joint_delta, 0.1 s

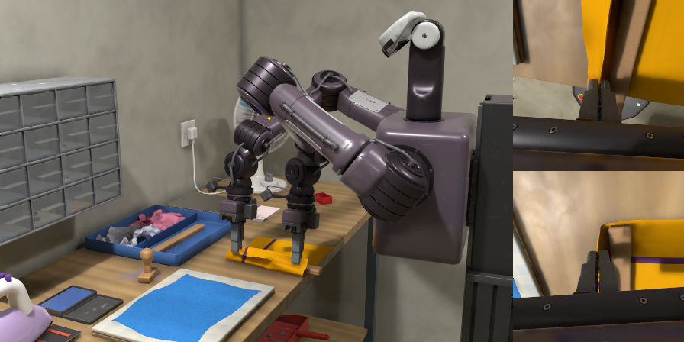R joints 114 18 -118 95 -58 22 -5, 493 -16 862, 0 17 -99, -9 -98 -17, 2. L joints 126 -1 -115 116 -62 26 20, 330 -6 861, 0 16 -99, -3 -99 -16, 2. Torso joints 621. Base. Camera -99 1254 1405, 38 -89 -24, -92 -39 -1

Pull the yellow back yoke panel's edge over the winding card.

R504545491531534492493498 L503453504461479530499499 B500500500
